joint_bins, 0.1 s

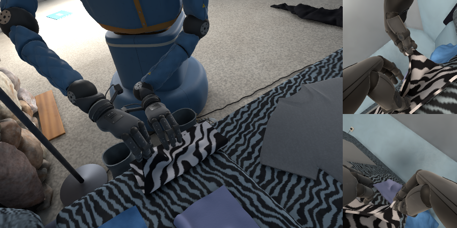R joints 78 -2 -91 55 -149 3 -156, 651 196 403, 22 43 -87, 40 78 49, 0, tips 16 38 124, 24 51 125, 6 52 125, -13 47 121. L joints 23 5 -39 74 -89 -77 112, 576 221 335, 58 47 -67, -52 -42 -74, 42, tips 17 -17 124, 26 -76 125, 6 -76 124, -15 -76 121. Torso joints 17. Camera 923 374 826, -67 -24 -70, -22 97 -12

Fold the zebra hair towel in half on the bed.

128 128 128 128 128 128 128 1 128 128 128 128 128 128 128 128 128 128 128 128 130 128 130 127 129 128 128 109 128 128 128 128 128 128 128 128 128 128 128 128 128
